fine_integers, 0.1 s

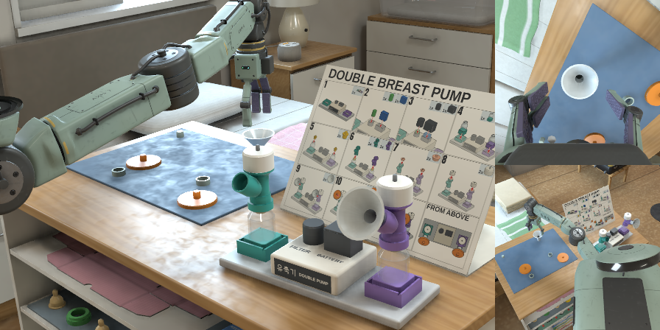R 719 486 116, 0 -1 -100, -45 -89 0, 96. Base. Camera 479 -1176 634, 12 93 -35, 99 -15 -5
71867,48634,11609,30511,-7236,79,9569,0,0,0

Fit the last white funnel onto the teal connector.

71924,48482,11213,30513,-7239,81,9572,3,4,-5
